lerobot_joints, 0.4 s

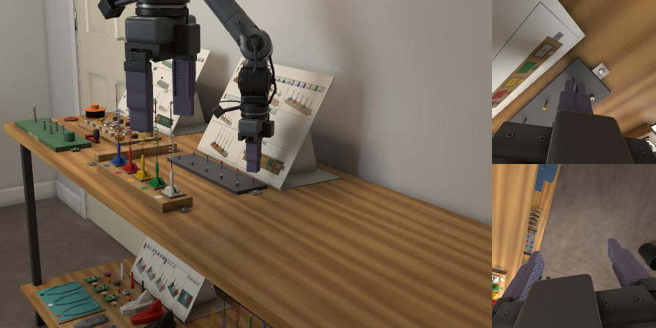R joints 16 0 -3 86 2 -101 1, 522 -226 1100, 0 0 -100, 0 -100 0, 94. L joints 27 35 -61 39 -41 -16 78, 380 425 833, 0 1 -100, 8 -100 -1, 4. Torso joints 742. Base. Camera 928 -904 1268, -38 88 -29, 92 40 2
{"right_j1.pos": 15.9, "right_j2.pos": -0.4, "right_j3.pos": -3.0, "right_j4.pos": 85.6, "right_j5.pos": 2.3, "right_j6.pos": -101.5, "right_j7.pos": 0.8, "right_grip.pos": 100, "left_j1.pos": 26.6, "left_j2.pos": 35.0, "left_j3.pos": -61.4, "left_j4.pos": 39.0, "left_j5.pos": -41.4, "left_j6.pos": -16.4, "left_j7.pos": 77.8, "left_grip.pos": 4, "t1.pos": 741.9, "forward.pos": 0.0, "left.pos": 0.0, "turn_left.pos": 0.0}

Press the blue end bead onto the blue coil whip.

{"right_j1.pos": 15.9, "right_j2.pos": -0.4, "right_j3.pos": -3.0, "right_j4.pos": 85.6, "right_j5.pos": 2.3, "right_j6.pos": -101.5, "right_j7.pos": 0.8, "right_grip.pos": 100, "left_j1.pos": 16.7, "left_j2.pos": 51.2, "left_j3.pos": -59.9, "left_j4.pos": 71.1, "left_j5.pos": -42.9, "left_j6.pos": -23.9, "left_j7.pos": 91.6, "left_grip.pos": 0, "t1.pos": 741.8, "forward.pos": 0.0, "left.pos": 0.0, "turn_left.pos": 0.0}
